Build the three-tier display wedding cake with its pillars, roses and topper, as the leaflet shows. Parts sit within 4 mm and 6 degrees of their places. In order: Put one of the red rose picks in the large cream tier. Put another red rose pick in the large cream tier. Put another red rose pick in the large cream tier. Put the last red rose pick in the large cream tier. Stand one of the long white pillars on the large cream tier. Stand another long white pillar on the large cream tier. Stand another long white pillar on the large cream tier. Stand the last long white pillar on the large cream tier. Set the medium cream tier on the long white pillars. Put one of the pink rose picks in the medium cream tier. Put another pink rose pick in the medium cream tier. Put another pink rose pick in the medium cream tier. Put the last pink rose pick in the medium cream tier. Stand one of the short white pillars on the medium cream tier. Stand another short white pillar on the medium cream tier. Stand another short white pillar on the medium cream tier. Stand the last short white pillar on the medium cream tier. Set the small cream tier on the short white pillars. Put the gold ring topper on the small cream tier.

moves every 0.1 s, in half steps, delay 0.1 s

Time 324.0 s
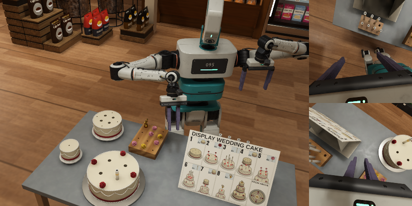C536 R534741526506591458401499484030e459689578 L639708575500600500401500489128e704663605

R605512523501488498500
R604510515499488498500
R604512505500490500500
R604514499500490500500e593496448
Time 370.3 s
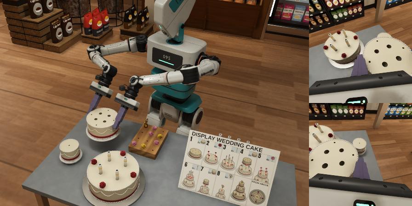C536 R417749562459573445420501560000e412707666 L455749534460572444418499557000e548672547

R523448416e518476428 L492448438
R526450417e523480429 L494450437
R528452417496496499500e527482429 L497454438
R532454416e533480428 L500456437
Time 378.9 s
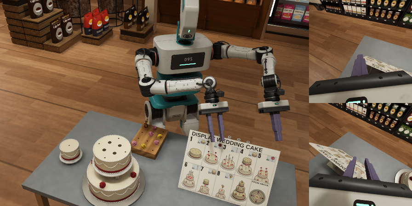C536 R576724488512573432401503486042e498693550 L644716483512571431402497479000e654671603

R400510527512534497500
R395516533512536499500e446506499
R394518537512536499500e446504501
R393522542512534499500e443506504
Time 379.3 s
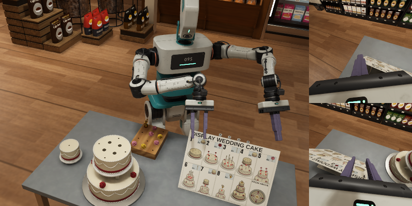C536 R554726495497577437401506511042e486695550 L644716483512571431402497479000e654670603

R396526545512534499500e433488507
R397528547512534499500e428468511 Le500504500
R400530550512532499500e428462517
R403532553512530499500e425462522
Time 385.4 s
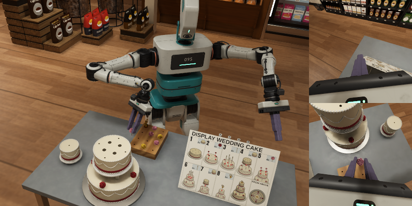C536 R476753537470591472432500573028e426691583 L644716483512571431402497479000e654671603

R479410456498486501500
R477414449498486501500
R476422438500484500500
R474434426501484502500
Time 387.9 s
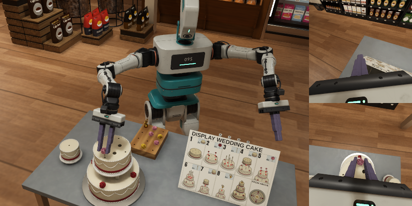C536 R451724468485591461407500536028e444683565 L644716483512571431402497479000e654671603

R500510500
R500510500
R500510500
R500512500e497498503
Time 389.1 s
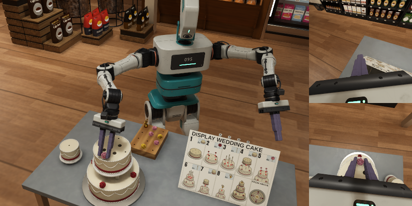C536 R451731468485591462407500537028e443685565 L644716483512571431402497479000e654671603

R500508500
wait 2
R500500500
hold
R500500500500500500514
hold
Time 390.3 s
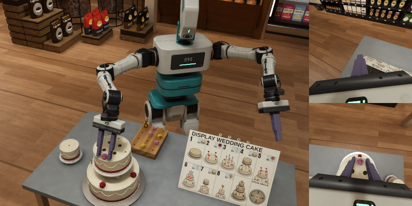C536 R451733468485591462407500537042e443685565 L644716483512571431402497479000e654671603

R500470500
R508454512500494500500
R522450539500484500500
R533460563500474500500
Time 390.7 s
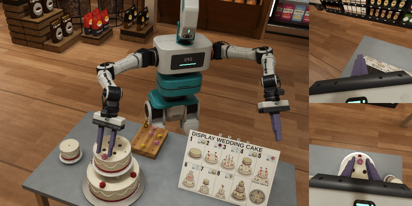C536 R452727469485591462406500535042e443683566 L644716483512571431402497479000e654671603

R542482579500468500500
R549498588500466500500
R552502591502464499500
R550504592502462499500e458504550
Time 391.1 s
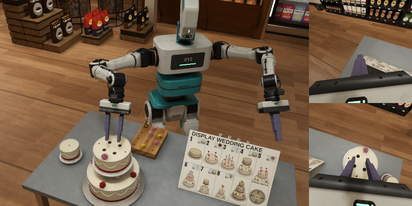C536 R461722485494591458401500513042e432685576 L644716483512571431402497479000e654671603

R551508589502462499500
R550514585502462499500
R550524579504462499500
R550534573503464497500
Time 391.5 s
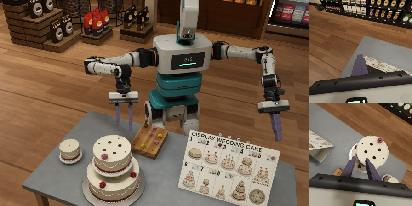C536 R473723504505590458401499485042e423687587 L644716483512571431402497479000e654671603

R549540569501464498500
R550546564502462499500
R549552561502462499500
R548560557502464499500
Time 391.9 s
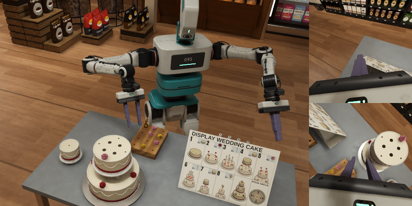C536 R484731519517591461409499458042e419690594 L644716483512571431402497479000e654671603

R547564553502464499500
R548568551501464498500
R547572547499464498500
R546574545500464500500
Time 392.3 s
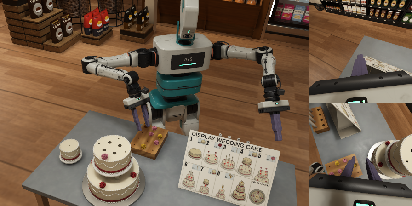C536 R495745531527591468424500435042e417692598 L644716483512571431402497479000e654671603

R546578543500464500500
R545582541500464500500
R544584537499464498500
R539576532499468498500
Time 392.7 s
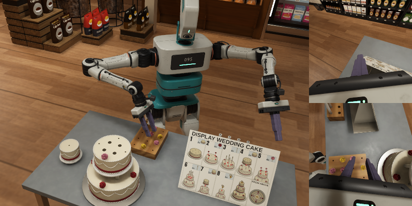C536 R505763540535591477445499416042e419694596 L644716483512571431402497479000e654671603

R528556525500476500500e512508476
R517532516500486500500e511498480
R508512506e504498493
hold
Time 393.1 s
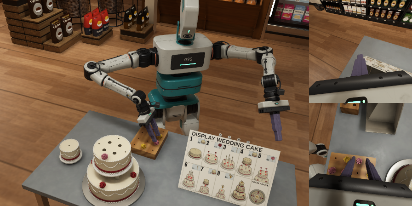C536 R512776546539591484462500407042e421696590 L644716483512571431402497479000e654671603

hold
hold
R502504499
R502512499502498499500
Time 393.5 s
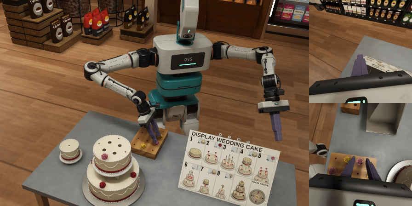C536 R512776546539591484462500407042e421696590 L644716483512571431402497479000e654671603

R502522501
R502530499
R500532500
R500528500
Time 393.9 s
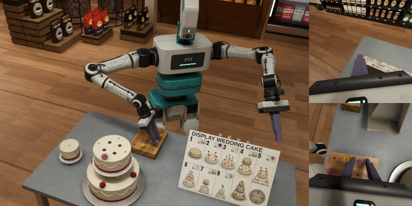C536 R513781546540591485463501407042e422697589 L644716483512571431402497479000e654671603

R498518501
hold
hold
R500500500500500500480
hold
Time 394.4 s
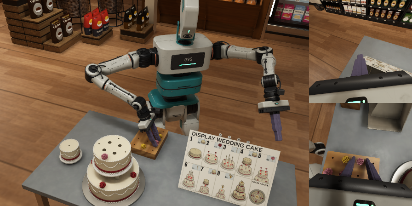C536 R513784546540591485463501407042e423698588 L644716483512571431402497479000e654671603

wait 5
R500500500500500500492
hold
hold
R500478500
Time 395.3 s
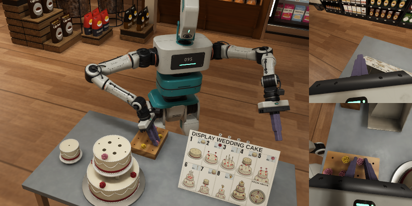C536 R513784546540591485463501407028e423698588 L644716483512571431402497479000e654671603

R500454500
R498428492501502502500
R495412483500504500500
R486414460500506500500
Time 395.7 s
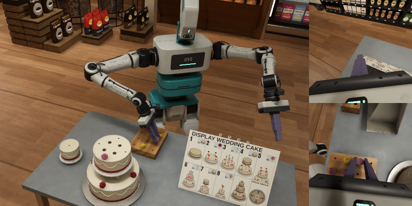C536 R513775545539591484462500407028e422696590 L644716483512571431402497479000e654671603

R480424439500508500500
R477428428502510499500
R476428426500510500500
R477430428500510500500
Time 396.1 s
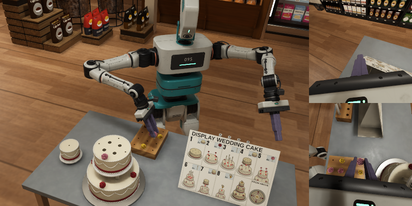C536 R508757533539591482457501410028e422693590 L644716483512571431402497479000e654671603

R477430428500510500500
R474430424499512502500e519478473
R474430424499512502500
R472432425498512501500
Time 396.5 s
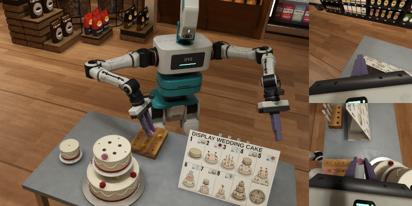C536 R502741517537591480450501413028e425690584 L644716483512571431402497479000e654671603

R468436426498514501500
R463438423498516501500
R460442420498518501500
R452452420500520500500
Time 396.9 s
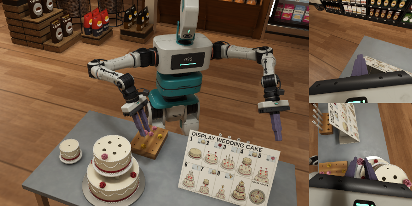C536 R495726501535591476441501419028e431685577 L644716483512571431402497479000e654671603

R442464421498524501500
R432484424498528501500e522482483
R428502433499528502500
R449520454499520502500
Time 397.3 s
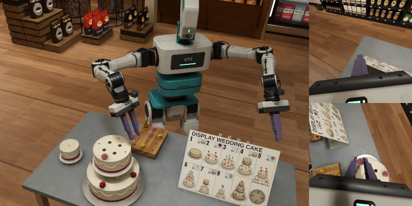C536 R482719484530591471428502430028e437681571 L644716483512571431402497479000e654671603

R475534478499510502500
R491524492498504501500
R498508499
hold
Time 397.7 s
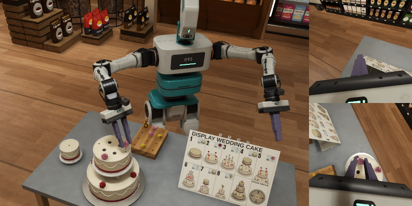C536 R475723478527591468422501438028e438682570 L644716483512571431402497479000e654671603

hold
hold
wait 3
R500502500
hold
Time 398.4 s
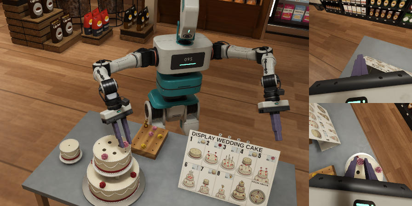C536 R475723478527591467422501438028e438683570 L644716483512571431402497479000e654671603

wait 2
R498502501
R498506501
R499510502
R500510500
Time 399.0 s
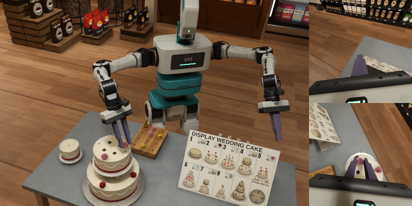C536 R474724478527591467422501438028e438683570 L644716483512571431402497479000e654671603

R500510500
R502510499
R500510500
R500510500
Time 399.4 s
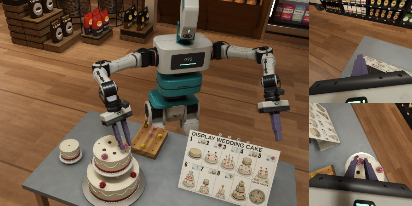C536 R474727478527591467422501438028e437684570 L644716483512571431402497479000e654671603

R500510500
R500510500
R500510500
R500510500
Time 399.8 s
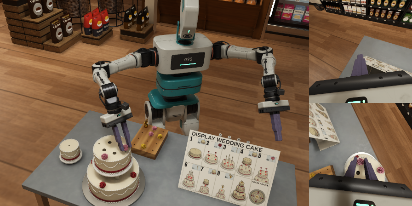C536 R474729478527591467422501438028e437685571 L644716483512571431402497479000e654671603

R500510500
R500510500
R500512500
R500512500
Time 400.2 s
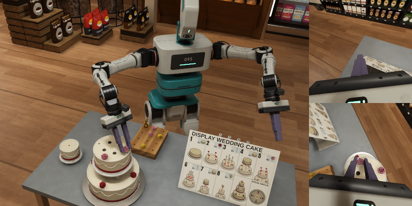C536 R475731478527591467422501438028e437686571 L644716483512571431402497479000e654671603

R498508501
hold
hold
hold
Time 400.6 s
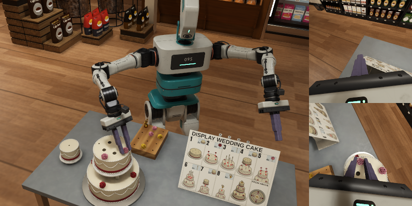C536 R474733478527591467422501438028e436686571 L644716483512571431402497479000e654671603

R502500499500500500514
hold
R500500500
hold
R500490500
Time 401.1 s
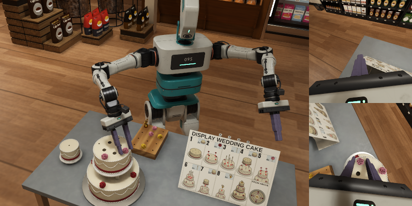C536 R474733478527591467422501438042e436686571 L644716483512571431402497479000e654671603

R500470500
R501446504500498500500
R503422510500496500500
R510430526500488500500
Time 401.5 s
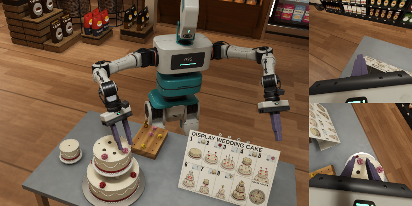C536 R474724479527591468422501437042e437684570 L644716483512571431402497479000e654671603

R521472556500476500500e476492524
R526516576500468500500e457512540
R528546581500466500500e456522542
R529560583500464500500
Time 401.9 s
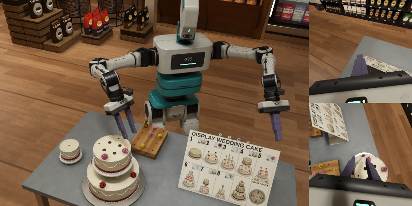C536 R479720491532590472435500424042e433683575 L644716483512571431402497479000e654671603

R529564585502464499500
R529564585502464499500
R529564583502464499500
R527562584502464499500
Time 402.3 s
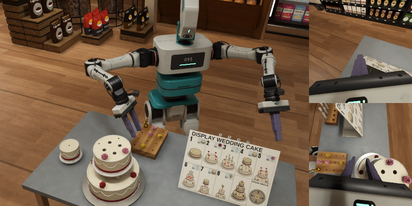C536 R486734510538591482458499409042e425688585 L644716483512571431402497479000e654671603

R527562584502464499500
R527562584502464499500
R527562584502464499500
R527560584499464498500
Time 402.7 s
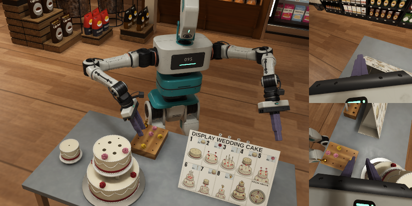C536 R493748528541591493485500401042e420692592 L644716483512571431402497479000e654671603

R527560584499464498500
R524560583502466499500
R524562583502466499500
R524560583500466500500
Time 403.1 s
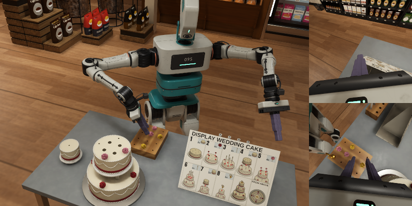C536 R499762547542591505512500401042e418693596 L644716483512571431402497479000e654671603

R524558581500466500500
R521552571500470500500
R515540552500478500500
R509522531500486500500
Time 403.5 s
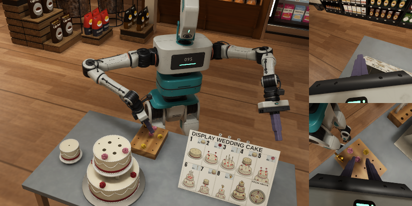C536 R504774563540591515535500406042e418695597 L644716483512571431402497479000e654671603

R504508513
R501502504
hold
hold
R501504498
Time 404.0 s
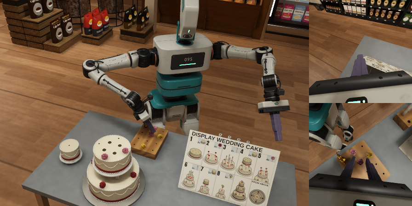C536 R505776566539591516539500408042e419696596 L644716483512571431402497479000e654671603

R501512496502500501500
R501522498
R500530500
R500532500
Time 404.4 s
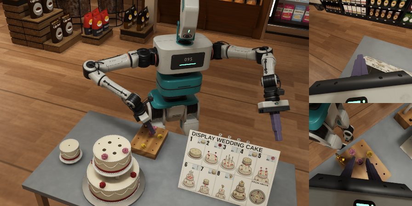C536 R505779565539591517539501408042e419697594 L644716483512571431402497479000e654671603

R500530500e505500488
R500518500
hold
hold
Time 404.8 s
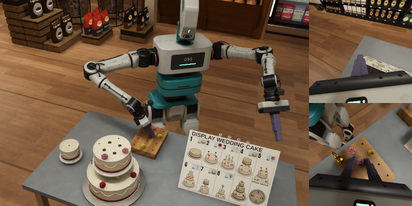C536 R505784565539591517539501408042e420697592 L644716483512571431402497479000e654671603

hold
R500500500500500500480
hold
hold
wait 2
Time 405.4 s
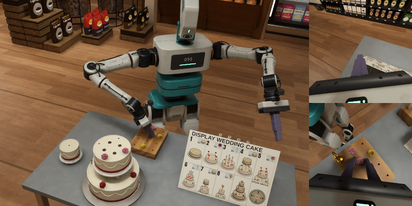C536 R505784565539591517539501408028e420697592 L644716483512571431402497479000e654671603

hold
R500500500500500500493
R500500500500500500504
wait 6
R500480500
R499456498
R496430493500502500500
